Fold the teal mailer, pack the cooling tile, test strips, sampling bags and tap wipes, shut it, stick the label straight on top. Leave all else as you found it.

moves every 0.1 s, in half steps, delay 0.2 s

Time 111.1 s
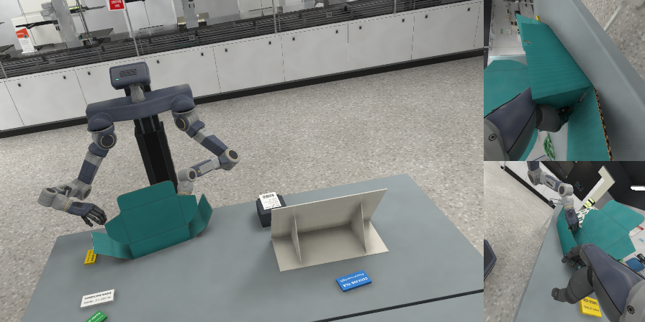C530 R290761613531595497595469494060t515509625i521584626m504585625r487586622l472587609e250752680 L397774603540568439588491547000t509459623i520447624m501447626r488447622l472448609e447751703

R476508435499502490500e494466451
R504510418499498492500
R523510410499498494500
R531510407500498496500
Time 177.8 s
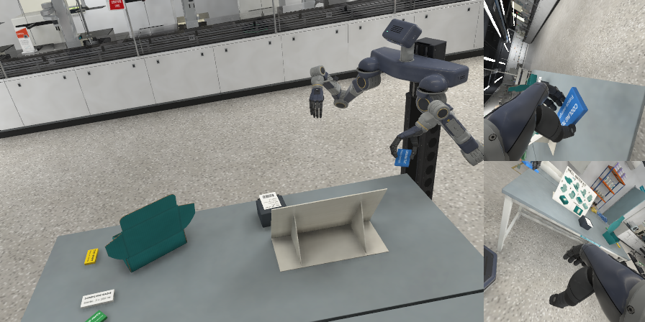C530 R571736776498600491478491403080t515499624i521595625m504594625r488595622l473596607e614745837 L643736638482591463590500457051t516483624i520416626m505419626r487423622l473422609e723746644

B546464535
B548462536
B551461538
B553460539
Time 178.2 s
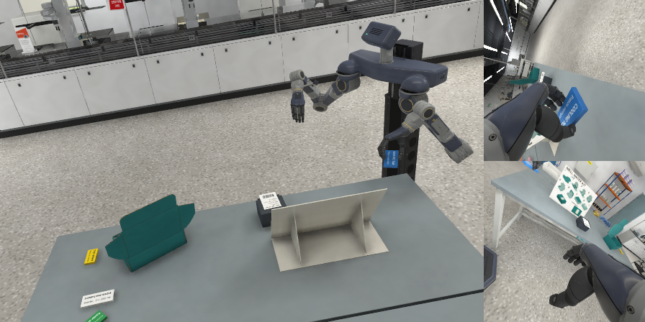C530 R543736768499600491489491401080t515499624i521595625m504594625r488595622l473596607e579745833 L629736639487591462594500467051t516483624i520416626m505419626r487423622l473422609e708746653

B554459541
B555458542
B557457542
B557457542
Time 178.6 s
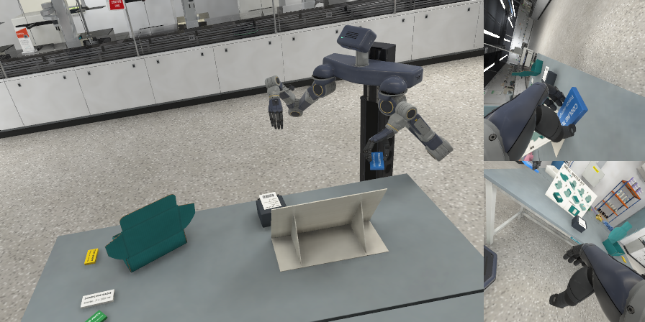C530 R511736755500600491502491400080t515499624i521595625m504594625r488595622l473596607e539745824 L613736638492591460598500479051t516483624i520416626m505419626r487423622l473422609e689746662

B557457543
B557456543
B557457543
B557458542
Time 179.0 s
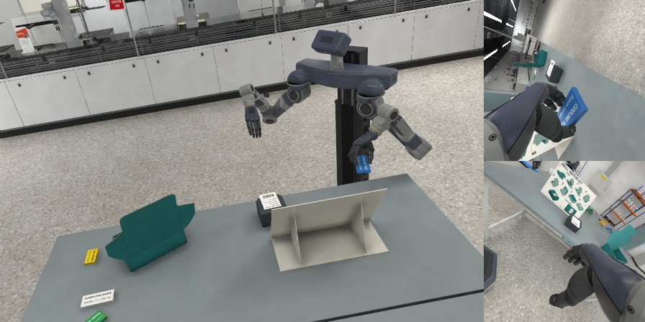C530 R480736737501600491515491402080t515499624i521595625m504594625r488595622l473596607e498745809 L596736634497591459600500493051t516483624i520416626m505419626r487423622l473422609e668746669

B556458541
B554458540
B552460539
B550462538
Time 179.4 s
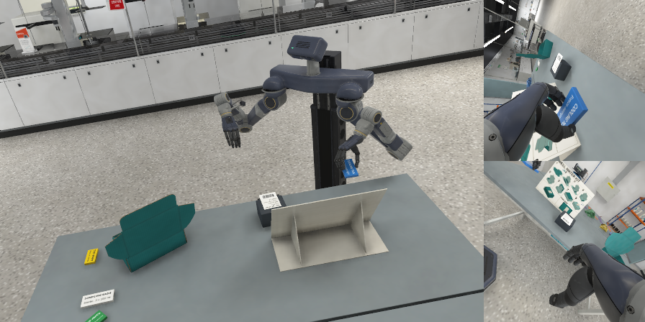C530 R451736715503600491528491404080t515499624i521595625m504594625r488595622l473596607e460745789 L580736628502591459600500506051t516483624i520416626m505419626r487423622l473422609e648746672

B548464536
B545465534
B542467532
B540469530
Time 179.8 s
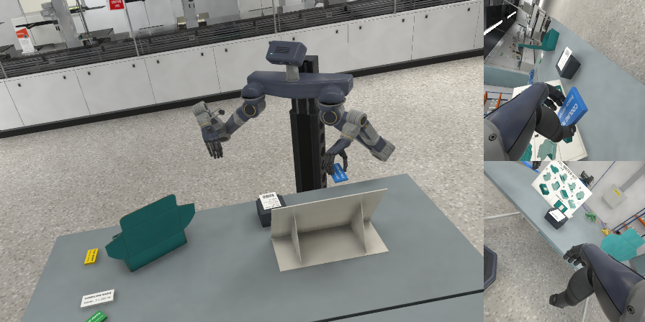C530 R429736694504600492538491408080t515499624i521595625m504594625r488595622l473596607e430745768 L567736622507591460599500517051t516483624i520416626m505419626r487423622l473422609e629746673

B537471528
B533474525
B529477522
B525480519
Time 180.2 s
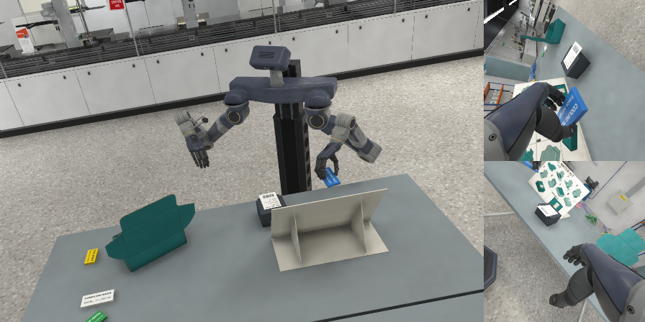C530 R414736675504600492546491412080t515499624i521595625m504594625r488595622l473596607e408745750 L557736616511591461597500526051t516483624i520416626m505419626r487423622l473422609e615746672

B522483517
B518486514
B513489510
B509492507
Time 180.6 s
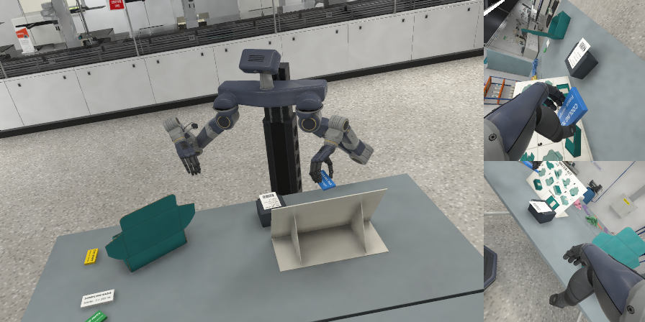C530 R406736664505600492551491414080t515499624i521595625m504594625r488595622l473596607e396745737 L552736612513591461595500531051t516483624i520416626m505419626r487423622l473422609e607746671

B505496504
B502498502
B500496502
B500491505
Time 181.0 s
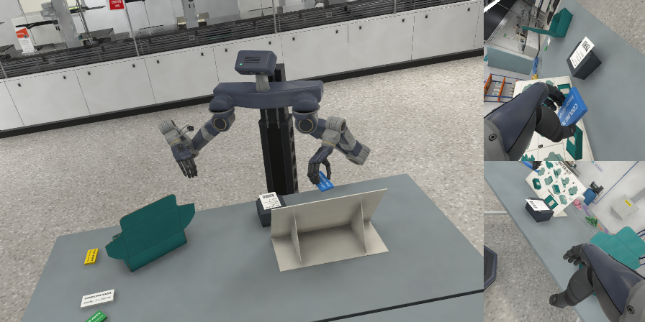C530 R404736660505600492552491415080t515499624i521595625m504594625r488595622l473596607e392745734 L551736611513591462595500532051t516483624i520416626m505419626r487423622l473422609e604746671

B500485509
B500480512
B499475515
B499470518
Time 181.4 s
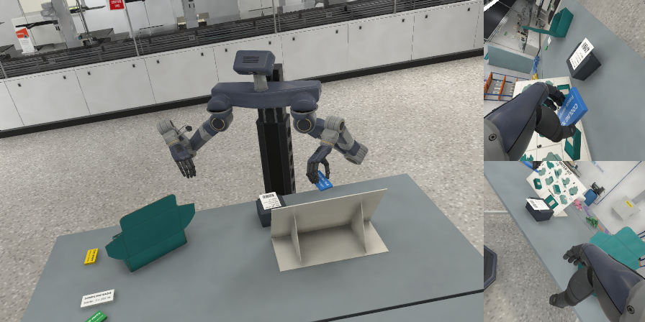C530 R400736660505600493554491417080t515499624i521595625m504594625r488595622l473596607e386745733 L548736614514591462594500534051t516483624i520416626m505419626r487423622l473422609e600746676

B500465521
B500461524
B500456527
B500452529
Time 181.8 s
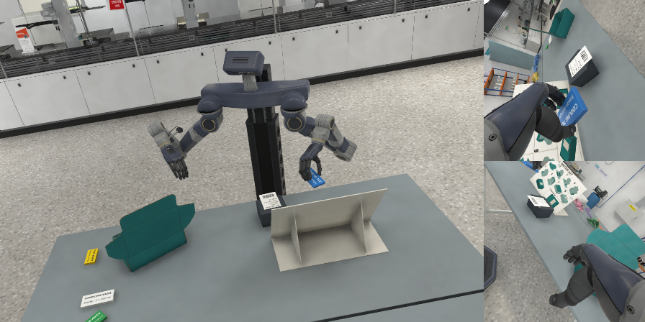C530 R389736658505600493560491420080t515499624i521595625m504594625r488595622l473596607e371745730 L540736622516591463591500540051t516483624i520416626m505419626r487423622l473422609e588746687

B500448531
B500445534
B501442536
B501439537
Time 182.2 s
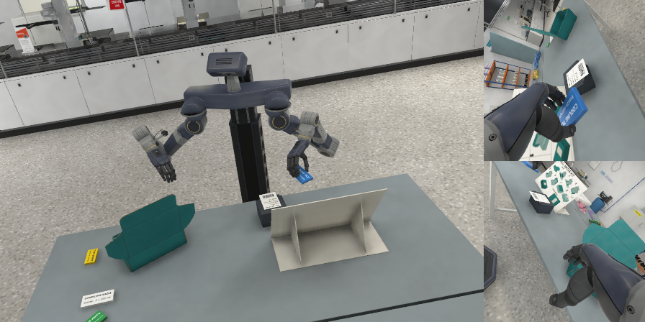C530 R373736654506600493567491426080t515499624i521595625m504594625r488595622l473596607e348745724 L527736633520591465587500549051t516483624i520416626m505419626r487423622l473422609e568746702

Lt500477495i500519497m500505498 B500436539
B500433541
B501431542
B501430542
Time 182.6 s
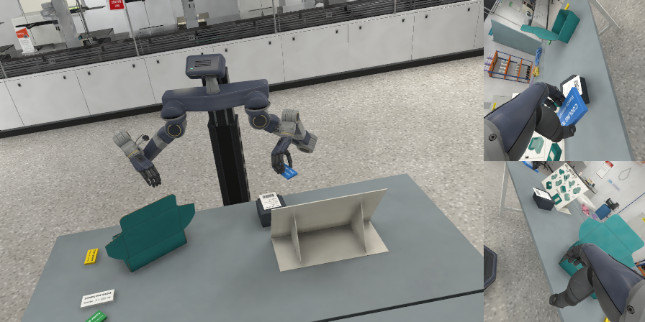C530 R354736647507600494576491435080t515499624i521595625m504594625r488595622l473596607e321745714 L510736645524591467580500559051t515483624i520417625m504419625r487423622l473422609e542746718

B501430543
B501429543
B501428543
B501428544
